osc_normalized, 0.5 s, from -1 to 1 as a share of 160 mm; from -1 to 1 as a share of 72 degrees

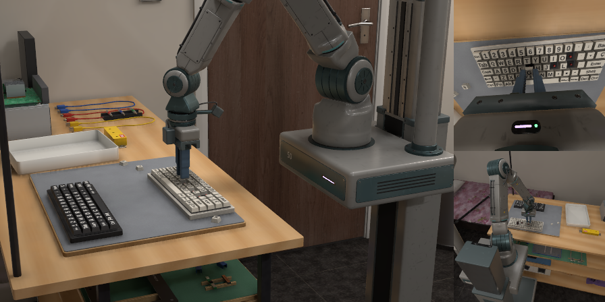R 455 -72 64, 1 -1 -100, -2 100 -1, 15. Base. Camera 988 1479 646, -37 -88 -31, -92 39 0

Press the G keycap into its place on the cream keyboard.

[-0.005, 0.008, -0.061, 0.000, 0.000, 0.000, 1.00, 0.000, 0.000, 0.000]
